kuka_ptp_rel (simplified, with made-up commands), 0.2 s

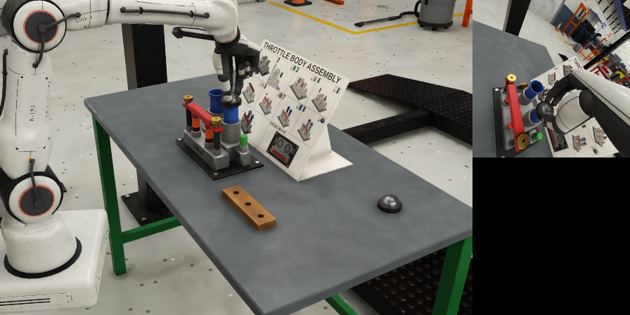R joints -27 5 96 16 60 -74, 526 359 205, 5 4 -100, 35 94 5, 32, tips 20 39 176, 34 92 178, 9 93 178, -14 57 91, -30 56 82. Torso joints 360. Base. Camera 401 -1045 764, 9 87 -48, 99 -10 0

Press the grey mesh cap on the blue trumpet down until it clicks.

PTP_REL {A1 0.07, A2 -0.45, A3 -2.85, A4 -2.46, A5 3.32, A6 1.24}
GRIP(15.2)
SET_ring({ring_x 0.0, ring_y 1.0, ring_z -1.9})
SET_little({little_x -0.6, little_y 0.3, little_z -1.0})
